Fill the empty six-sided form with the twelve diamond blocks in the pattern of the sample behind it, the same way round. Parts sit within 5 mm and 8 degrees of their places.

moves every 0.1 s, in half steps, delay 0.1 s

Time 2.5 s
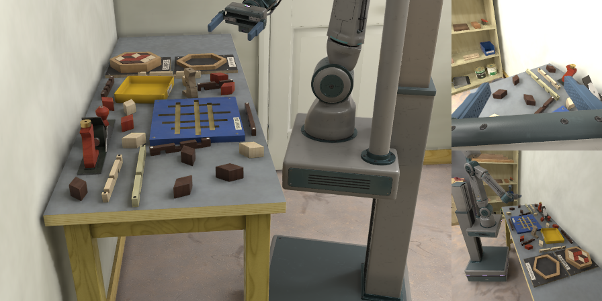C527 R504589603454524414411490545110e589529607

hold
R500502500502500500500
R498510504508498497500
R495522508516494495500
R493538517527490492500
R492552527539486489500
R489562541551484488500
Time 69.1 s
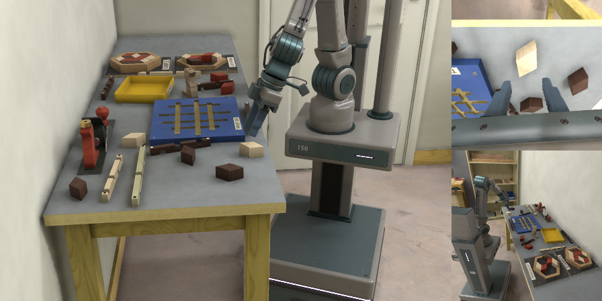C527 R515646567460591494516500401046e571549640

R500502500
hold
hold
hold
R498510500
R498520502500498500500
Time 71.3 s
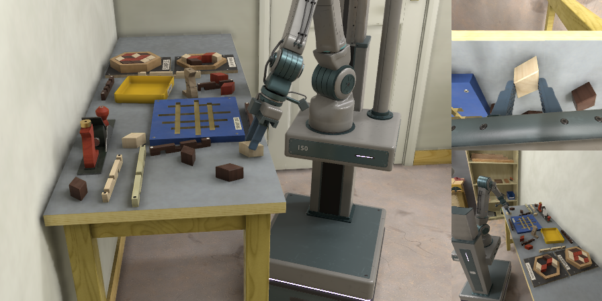C527 R515655567460591493517500401034e568551636

R487436517500508500500
R471426536500512500500
R454432559500516500500
R443444578500516500500
R440456587500516500500
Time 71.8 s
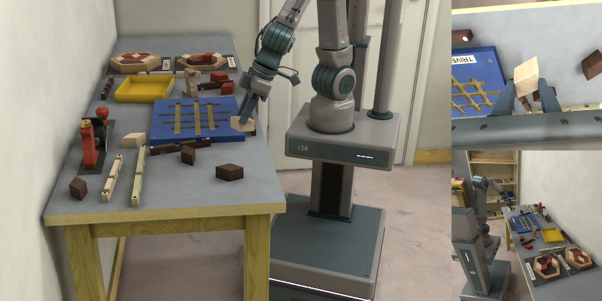C527 R508639576460591497507500400034e575548643

R438468593500516500500
R439476595500516500500
R441482597502516502500
R443486598502518502500
R445488600500518500500
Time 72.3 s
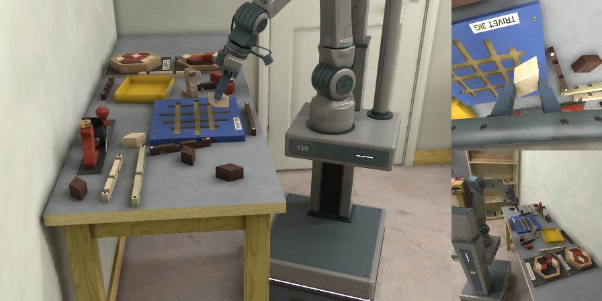C527 R492631601460591503493500400034e580547650

R447488602500516500500
R451488604500516500500
R453488606502516500500
R458488607502516500500
R460488607500516500500
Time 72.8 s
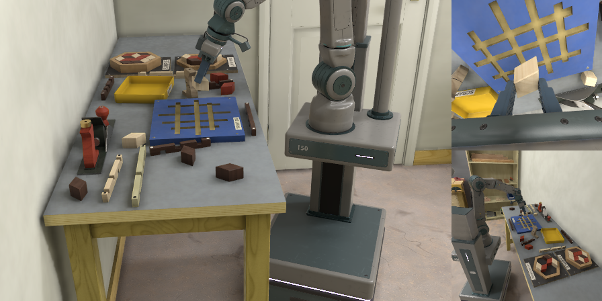C527 R479628628461592509478500402034e579547653

R464488607500516502500
R466488609500516502500
R470488610502516500500
R472488612502518500500
R474494612500518500500
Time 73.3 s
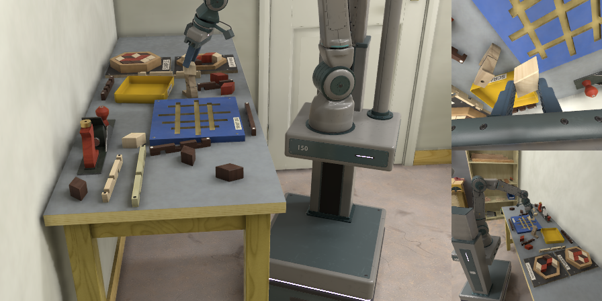C527 R470625656463592514464500407034e576547655

R478496612500516500500
R482498614500516500500
R486500613502516502500
R488500615502516502500
R492502615500516500500e468508524
